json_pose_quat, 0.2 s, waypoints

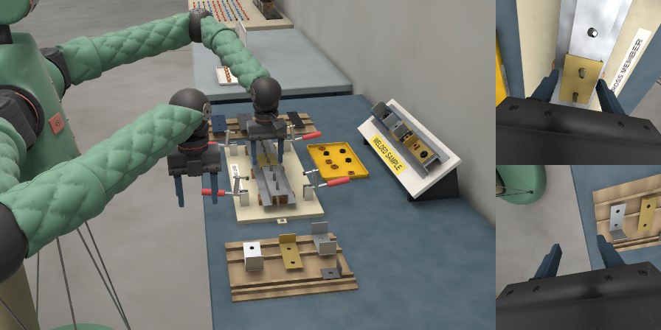R 507 -360 171, 0 -1 -100, 100 0 0, 62. L 718 33 69, 0 0 -100, -100 0 0, 66. Base. Camera 518 -1413 748, 9 90 -43, 99 -12 -4
{"right": {"position": [0.507, -0.360, 0.171], "rotation": [0.003, 0.707, 0.707, -0.001], "gripper": 0.062}, "left": {"position": [0.718, 0.033, 0.069], "rotation": [0.001, 0.706, -0.708, 0.000], "gripper": 0.066}, "base": [0.000, 0.000, 0.000]}

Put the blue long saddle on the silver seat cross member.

{}
